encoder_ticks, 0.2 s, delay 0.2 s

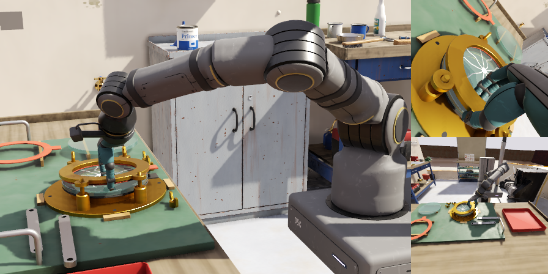R joints -34 55 -68 92 21 49 62, 510 -199 70, 0 3 -100, 1 -100 -3, 27, tips 13 20 105, 18 60 105, 4 60 106. Torso joints 529. Base. Camera 636 885 476, -27 -92 -29, -96 29 -1
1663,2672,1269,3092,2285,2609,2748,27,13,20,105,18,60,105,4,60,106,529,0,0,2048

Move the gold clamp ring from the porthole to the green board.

1660,2668,1267,3094,2284,2612,2748,12,12,26,103,18,59,105,4,60,106,529,0,0,2048
